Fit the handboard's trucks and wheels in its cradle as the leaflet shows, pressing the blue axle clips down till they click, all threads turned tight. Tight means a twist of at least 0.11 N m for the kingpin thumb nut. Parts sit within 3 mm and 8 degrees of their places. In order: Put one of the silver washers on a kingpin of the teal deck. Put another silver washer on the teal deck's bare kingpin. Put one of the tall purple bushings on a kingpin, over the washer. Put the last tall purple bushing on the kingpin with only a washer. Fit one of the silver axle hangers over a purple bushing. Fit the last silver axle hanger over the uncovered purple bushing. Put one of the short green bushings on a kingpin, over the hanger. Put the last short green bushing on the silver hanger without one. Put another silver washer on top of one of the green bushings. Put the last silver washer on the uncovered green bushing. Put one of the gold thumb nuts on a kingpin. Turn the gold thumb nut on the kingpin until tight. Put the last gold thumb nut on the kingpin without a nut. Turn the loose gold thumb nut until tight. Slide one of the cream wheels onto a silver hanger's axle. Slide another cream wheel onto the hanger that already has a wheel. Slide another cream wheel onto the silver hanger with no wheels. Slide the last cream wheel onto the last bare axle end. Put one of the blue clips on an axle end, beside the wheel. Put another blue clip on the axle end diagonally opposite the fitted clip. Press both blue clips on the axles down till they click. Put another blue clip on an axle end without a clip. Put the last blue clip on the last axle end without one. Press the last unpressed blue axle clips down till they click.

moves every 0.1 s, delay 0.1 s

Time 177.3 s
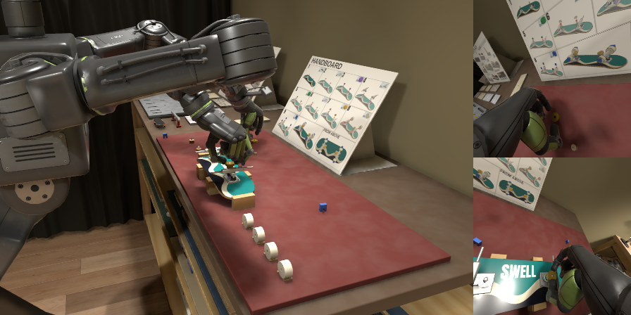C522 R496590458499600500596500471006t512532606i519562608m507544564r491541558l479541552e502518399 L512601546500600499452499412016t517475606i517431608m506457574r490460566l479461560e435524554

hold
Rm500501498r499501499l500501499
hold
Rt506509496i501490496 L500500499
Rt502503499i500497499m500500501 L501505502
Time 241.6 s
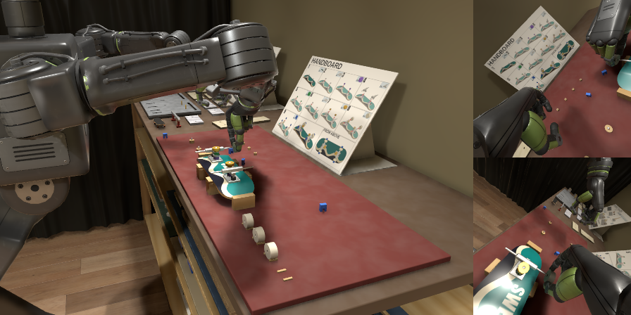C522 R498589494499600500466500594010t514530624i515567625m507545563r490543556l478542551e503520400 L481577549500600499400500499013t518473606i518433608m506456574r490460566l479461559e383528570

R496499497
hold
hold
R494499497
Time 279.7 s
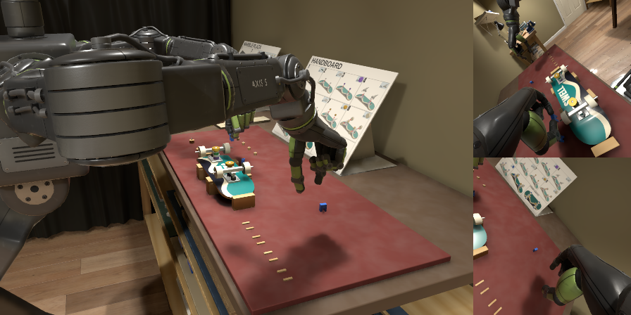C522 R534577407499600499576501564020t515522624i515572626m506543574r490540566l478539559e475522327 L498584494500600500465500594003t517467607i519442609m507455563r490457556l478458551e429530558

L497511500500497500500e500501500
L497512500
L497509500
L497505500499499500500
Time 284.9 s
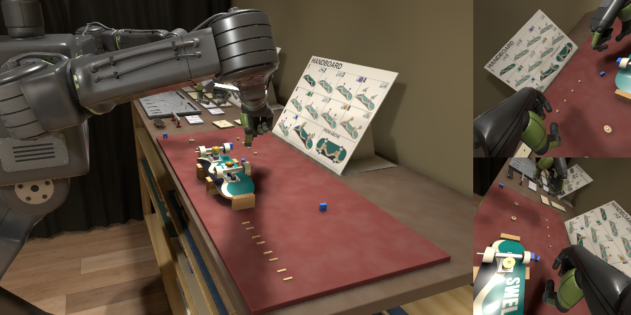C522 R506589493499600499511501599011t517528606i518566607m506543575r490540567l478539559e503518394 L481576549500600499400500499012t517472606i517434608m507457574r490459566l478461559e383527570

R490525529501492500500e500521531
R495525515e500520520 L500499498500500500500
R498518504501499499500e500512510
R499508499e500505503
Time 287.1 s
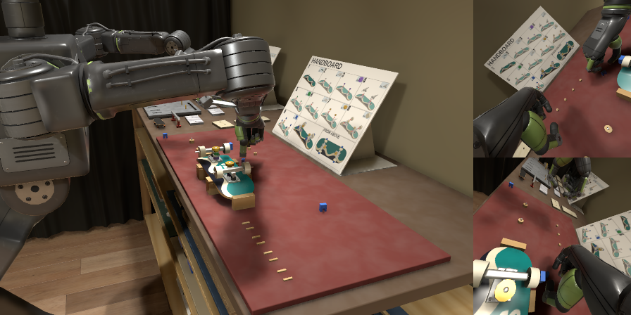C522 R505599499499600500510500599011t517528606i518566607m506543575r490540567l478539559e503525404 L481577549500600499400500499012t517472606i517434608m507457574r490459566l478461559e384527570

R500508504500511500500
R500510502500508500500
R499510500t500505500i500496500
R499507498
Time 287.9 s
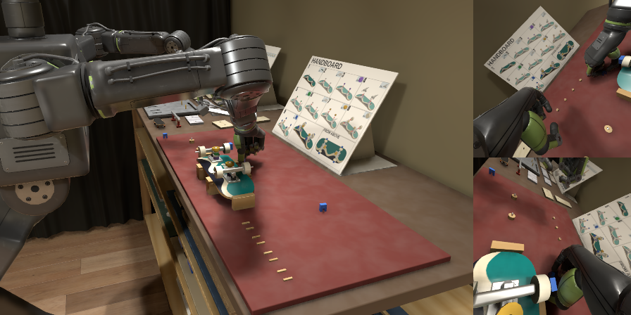C522 R505605501499600499523501597003t517533606i518560608m506543574r490540567l478539559e502526407 L481577549500600499400500499012t517472606i517434608m507457574r490459566l478461559e384527570

Rt500498500i500499500
Rt500501499i500498499m500500499r500500499
Rt501504497i501496497m500500497r500500497l501500497
Rt501506497
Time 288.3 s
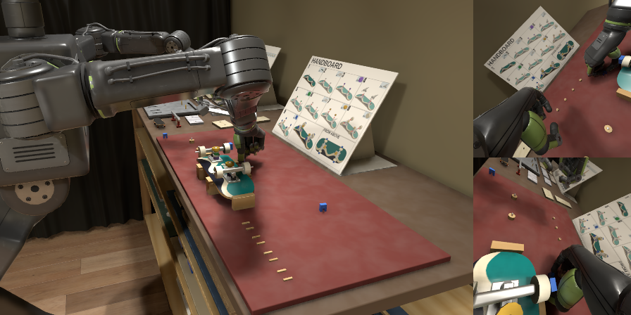C522 R505605501499600499523501597003t517533606i518559608m506543574r490540566l478539559e502526407 L481577549500600499400500499012t517472606i517434608m507457574r490459566l478461559e384527570

Rt501504498m500500497r500500497
Rt500506498i501494497m500500497r500500497l501500498
Rm500500497r500500497l501500498
Rm500500497r500500497l500500498
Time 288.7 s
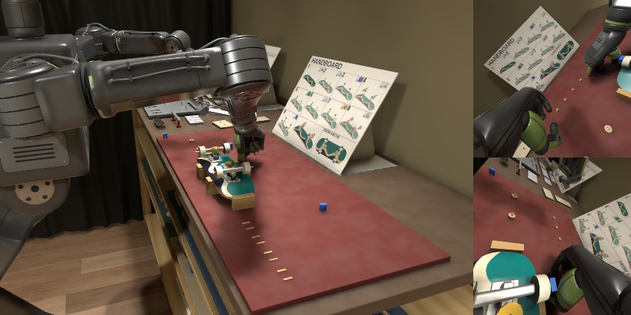C522 R505605501499600499523501597002t518534606i518559607m506543570r490540562l479540556e502526407 L481577549500600499400500499012t517472606i517434608m507457574r490459566l478461559e384527570

R499494499m500500497r500500497l500500498
R499488499e499491500
R499473499m500500497r500501497l500501498e498483498
R499459499e498479493
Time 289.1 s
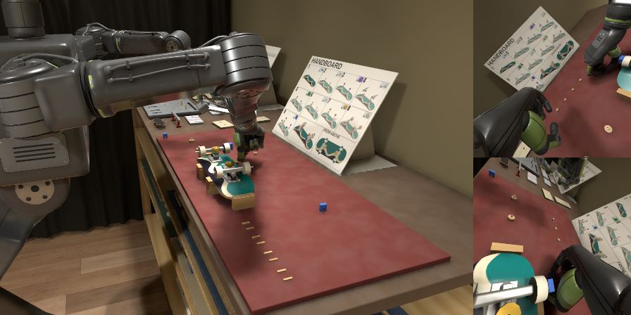C522 R505602501499600499523501597002t518534606i518559608m506543566r490540559l479540553e502522406 L481576549500600499400500499012t517472606i517434608m507457574r490459566l478461559e384527570

R499449497e497476491
R498444494500498500500m500501498r500501499l500501499e496474489
R493450483500494500500e498479478
R488461469500490500500e500486466
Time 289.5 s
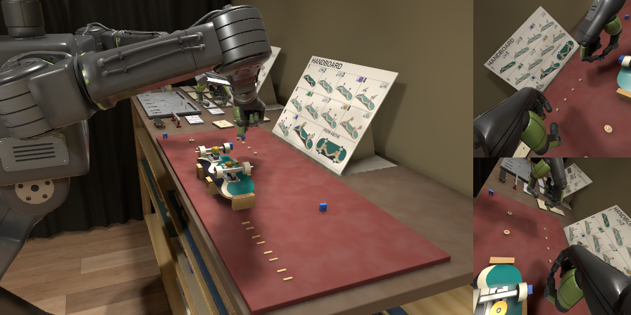C522 R504578498499600500519500598002t518534606i518559608m506544563r490541557l478541551e501511400 L481577549500600499400500499012t517472606i517434608m507457574r490459566l478461559e384527570

R484481457500487500500m500501499r499501499e502497458
R482498451500485500500e503509454
R481509449500483501500e502516454
R481513449499483501500e499517454
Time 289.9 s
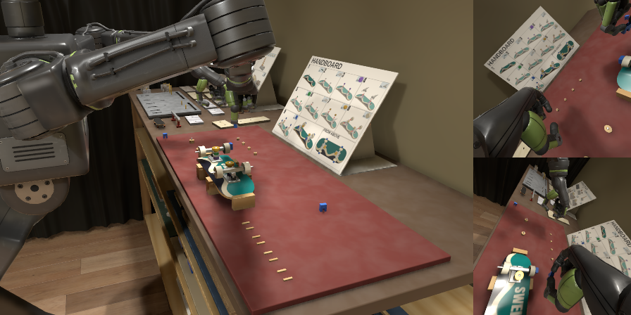C522 R498574482500600500502500600003t518534606i518559608m506545562r490542556l478541551e501513380 L481576549500600499400500499012t517472606i517434608m507457574r490459566l478461559e384527570

R481513449499483501500e496519455
R481513450500484501500e493520457
R482513454500485501500e491518461
R485511460499487500500e490513466
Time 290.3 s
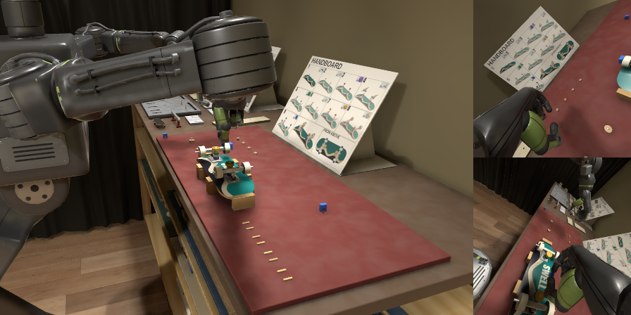C522 R489580458499600500475500597003t518534606i518559608m506545562r490542556l478541551e499520361 L481577549500600499400500499012t517472606i517434608m507457574r490459566l478461559e383527570

R489511472499491500500
R494511485500495501500
R497508494
R499503498
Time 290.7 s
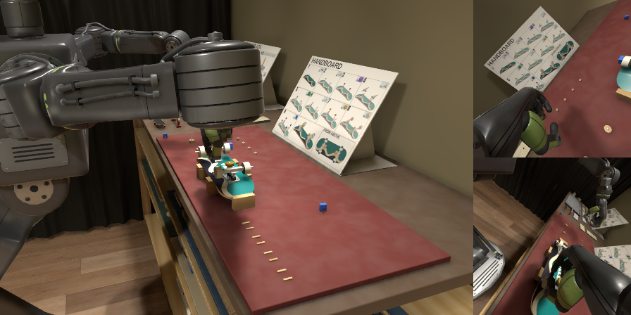C522 R487584451499600500466500594003t518534606i518559608m506545562r490542556l478541551e497524354 L481577549500600499400500499012t517472606i517434608m507457574r490459566l478461559e384527570

R499500499499500500500
hold
hold
hold
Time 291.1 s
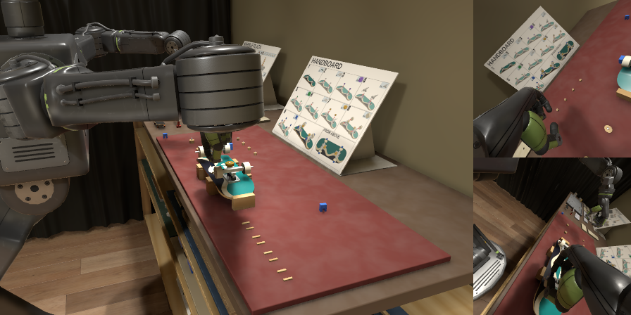C522 R486584450499600499466500594003t518534606i518559608m506545562r490542556l478541551e497524355 L481577549500600499400500499012t517472606i517434608m507457574r490459566l478461559e384527570

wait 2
R500503499501501497500
R500506499502503494500
R501507499503504492500
R501507499503503493500
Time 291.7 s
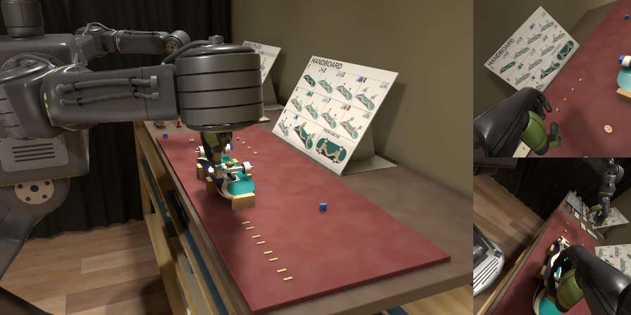C522 R487586451506600501470501595003t518534606i518559608m506545562r490542556l478541551e496524354 L481577549500600499400500499012t517472606i517434608m507457574r490459566l478461559e384527570

R500508499502502496500
R501507500
R501504499
hold
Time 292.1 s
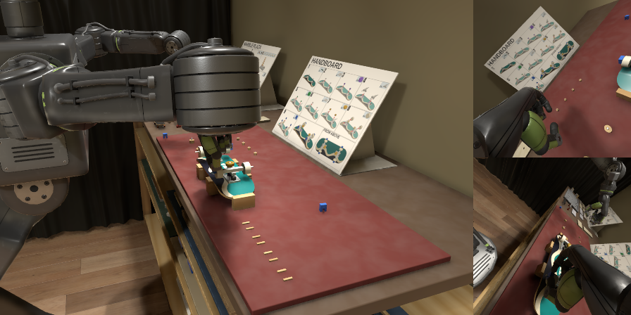C522 R488590451510600503471500596003t518534606i518559607m506545562r490542556l478541551e496525353 L481577549500600499400500499012t517472606i517434608m507457574r490459566l478461559e384527570

hold
hold
hold
hold
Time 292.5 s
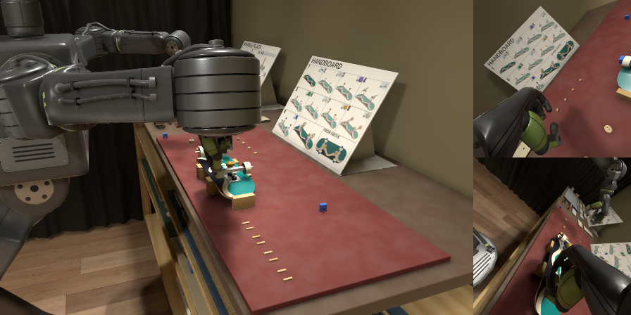C522 R488590451510599503471500596003t518534606i518559607m506545562r490542556l478541551e496525353 L481577549500600499400500499012t517472606i517434608m507457574r490459566l478461559e384527570

hold
R500501499 L501499493500503500500t500495500i501505500
R500502499t500504498i501495498r500501500 L503500485500507500500
R499502499t500501499i500498499 L506502474500513500500i501505500
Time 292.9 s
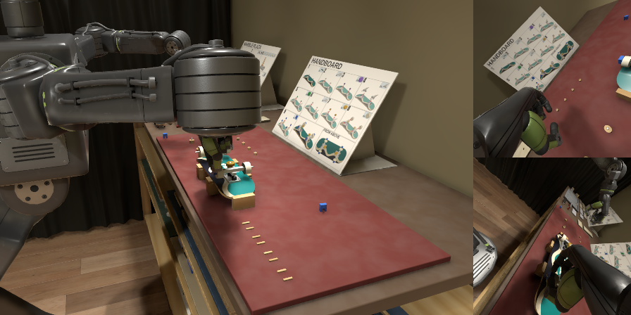C522 R488590451510599503471500596003t518534606i518559607m506545562r490542556l478541551e496525353 L481577547500600499400500502008t517470606i518437608m507457574r490459566l478461559e385527570

Rt500499500i500501500r500499500 L509503465500518500500t500498500i500505500
R499501499t500496501i499503500r500499500 L510502459500521500500i500505500
Rt500494501i499505500 L510502456500522500500t500498500i500505500e528493497
L510503456500522500500t500497500i501505500e532493495
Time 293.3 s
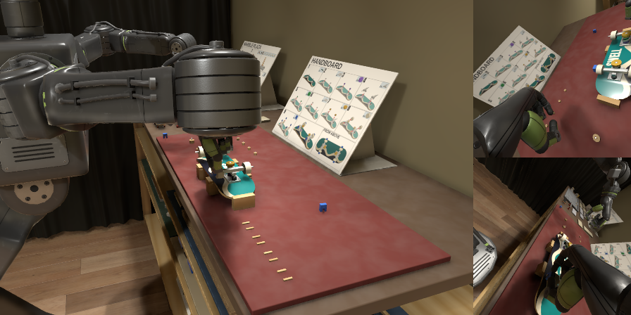C522 R488591451510599503471500596008t517530607i518562608m506545562r490542556l478541551e496525354 L486579530500600499405500533001t517467606i518444608m507457574r490459566l478461559e395525570

R499498499t500499500i500503500m500499505r500499502l500499503 L511503457500523499500t500496500i501505500e533495494
R499494499m500499506r500499506 L511503457500523499500
R499490499i500501500m500500506l501497504 L510503456500523500500t500497500
R499490499m500500506l501499505 L510503457499522500500t500497500
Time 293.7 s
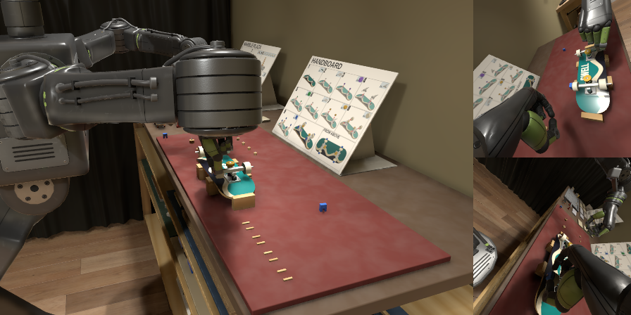C522 R488589451510599503471500596010t517529607i518564608m506544567r490540560l478540554e496524353 L491580514500600500419500559000t518463607i519448608m507457574r490459566l478461559e410524566

R499492499499502502500m500500505r500500502 L510503459499521500500t500496500
R499493500498507505500m500499504r500500502e500493502 L509503464500519500500t500495500
R499494500498510507500r500500502l500500502e500493502 L507504471500515500500t500499499i500502499e526502487
R499495500499509506500r500500502 L503506482499509499500t500498498i500504498m500500499r500500499l501500499
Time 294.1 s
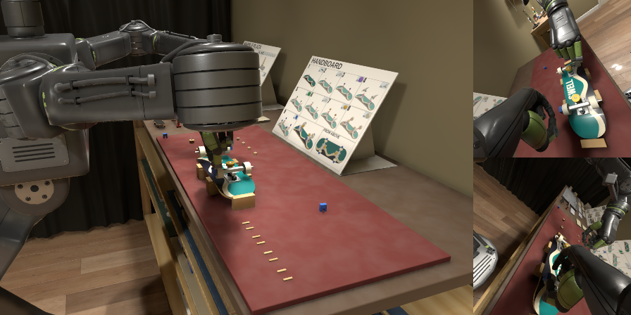C522 R488586451504600500480501598010t517529607i518565608m506543573r490540564l479539559e496522354 L496582496499600500443500582000t517460607i519448609m507457574r490459566l478461559e424525561

R499497500499506505500m500500501r500500502 L501507492499504499500m500500497r500500497l501500497
R498498500 L499505497500502500500
R498499500500501501500 Lm500500497r500500497l500500498
L499500500m500500497r500499498l500499498
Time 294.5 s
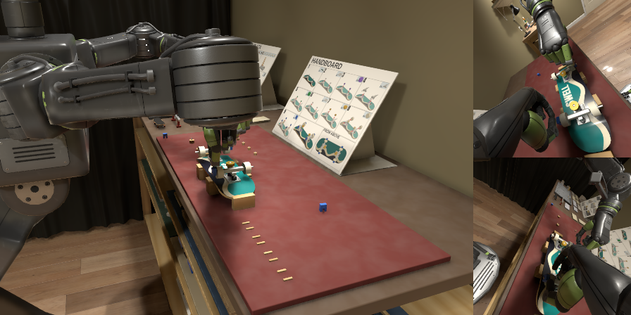C522 R487585451499600499485501599010t517529607i518565608m506543574r490540566l478539560e496522353 L497584494500600499446500584000t517460606i519449608m507457571r490459563l479461557e426527560

Lr500499498
hold
hold
L499498501t501498499i501502499
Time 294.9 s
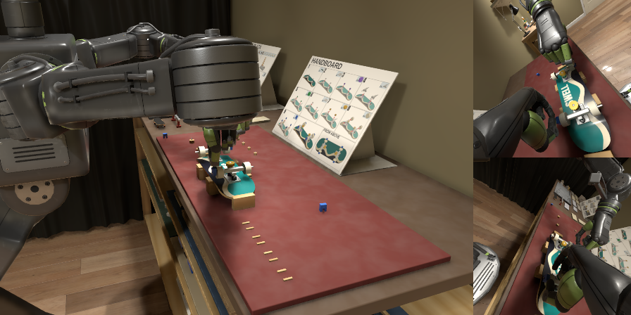C522 R487585451499600499485500599010t517529607i518565608m506543574r490540566l478539560e496522353 L497585494500600499446500584000t517460606i519449608m507457569r490459561l479460555e426527560

R499500501
hold
R499499500 Li500502498
hold
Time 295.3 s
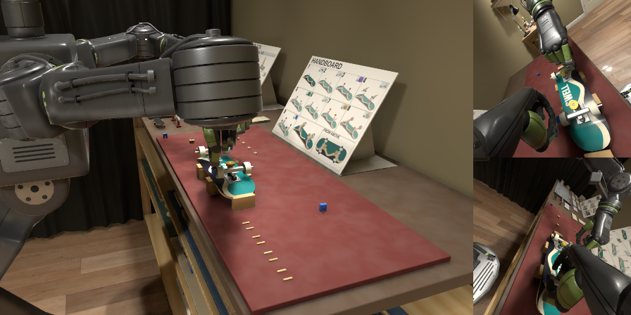C522 R487585451499600499485500599010t517529607i518565608m506543574r490540566l478539560e496522354 L497584494500600499446500584000t518460606i520449608m507457568r490459561l479460555e426527560

Lt500499499
Li500501499
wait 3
R499502500 L499502500500499500500
R499505499 L498504500
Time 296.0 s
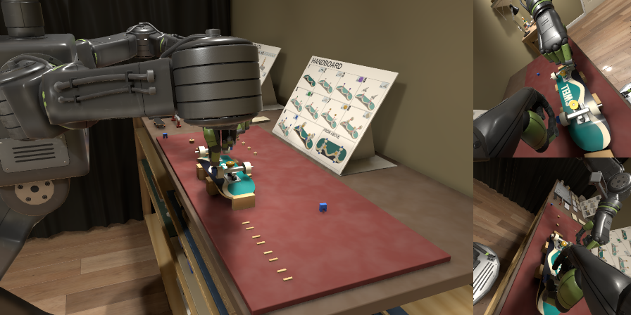C522 R488586451499600499485500599010t517529607i518565608m506543574r490540566l478539560e496522354 L497585494500600500445500584000t518461606i519449608m507457568r490459561l479460555e426527560

R499506499500499500500 L498506500500499500500
R500505499 L498505499
L498503499500499500500t500498499
hold
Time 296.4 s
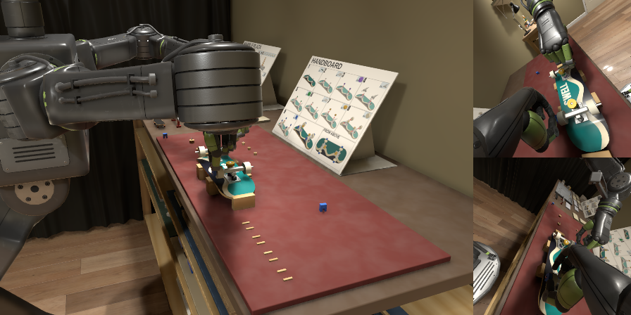C522 R488588451499600499484500599010t517529607i518565608m506543574r490540566l478539560e496523354 L496587494499600499445500583000t517461606i519449608m507457568r490459561l479460555e426528560

R499499500
Rt500505500i500495500
hold
Ri500495500
Rt500502500i501495500
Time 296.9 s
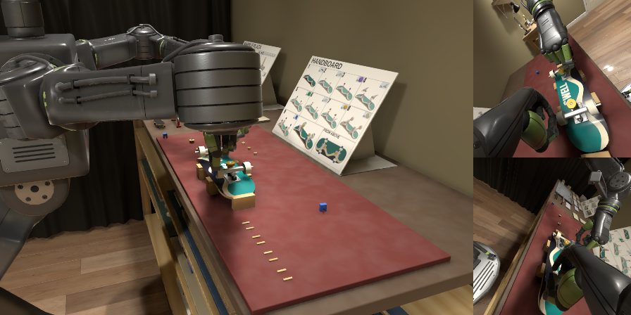C522 R488588451499600499485500599004t517533607i518561608m506543574r490540566l478539560e496523354 L496587494500600499444500583000t517461606i519449608m507457568r490459561l479460555e426528560

Ri501495500
Rt500502500i501495500
Rt500502500i500495500
Rt500503500i500495500
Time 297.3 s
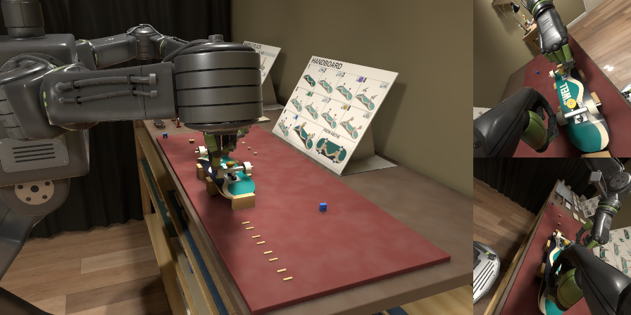C522 R488588451499600499485500599000t517535607i519555608m506543574r490540566l478539560e496523354 L496587494500600499444500583000t517461606i519449608m507457568r490459561l479460555e426528560

Rt500503500
Rt500503500
Rt500504500
R499501500t500505499 L499501500i500502499
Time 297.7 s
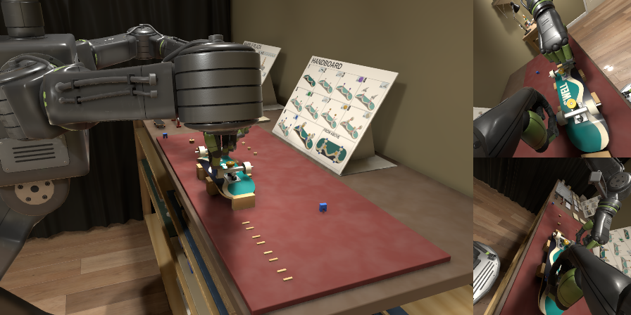C522 R488588451499600499485500599000t517539607i519552608m506543574r490540566l478539560e496523354 L496587494500600499444500583000t517461606i519449608m507457568r490459561l479460555e426528560

R499502500t500501499i500498499 L499503500
R499503499t501502498i501497498m500500498r500500498l501500498 L499503500
R499503499500502500500m500500497r500500497l501500497 L499502500500499499500
R499504500500503500500m500500497r500500497
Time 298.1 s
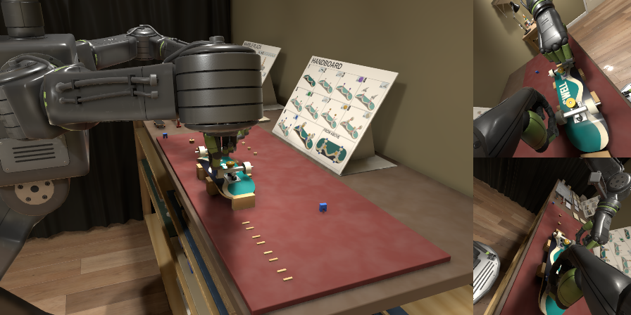C522 R488589451499600500486500599000t518540606i520551607m507543572r490540564l479539558e496524354 L496589494500600499444501583000t517461606i519449607m507457568r490459561l479460555e426528560

R499505500500504500500t500503498i500497498m500500497r500501498l500500498 L499500500500499500500t501497499i501503499
R498507499500505500500t501505497i501495497m500500497r500501497l500500498 Lt501494497i501505497m500499499r500500499l500500499
R499509499500505500500t501506498i501494498m500500497l500500498 Lm500500497r500500497l500499498
R499510499499503500500m500500497r500500497l501501498 Li501505497
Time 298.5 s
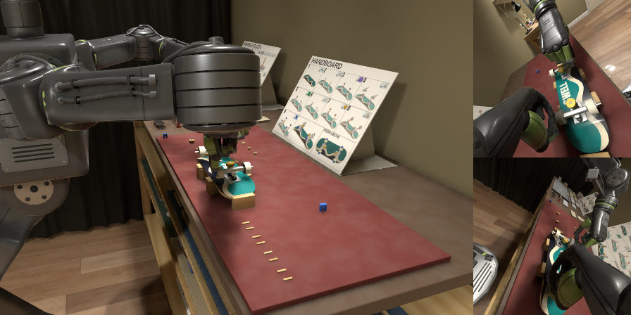C522 R488590451499600501492499600000t518540605i520550606m507544569r490541561l479539555e496524354 L496589494500600499443501582000t517460606i519449607m507456567r490459560l479459554e426528560

R499510499m500500497r500501497l501501498 Lt501497499i501503499m500500497r500499497l500499498
R499511498m500500497l500501498 Li500502499m500499499r499499499l500500499
Rm500500497r500501497l500500498 Lm500499500
Rl500501498 Li500503499r500500501l500501501
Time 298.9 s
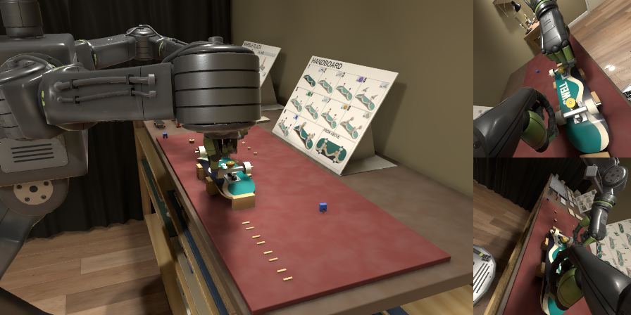C522 R488590451500600501493499600000t518540605i521550606m507544565r490542558l479541553e496524354 L496589494500600499443501582000t518460606i520449607m507456565r490458558l478459552e426528560

Rm500501498 Lt501496498
R499510498r499501499l500501499 L500501500t501495498i501505498m500500499r500500499l500500499
R498507498499498501500 L500503500500498500500r500499498
R498503498499496500500 L500505500500496500500t501494497i501506497m500500498
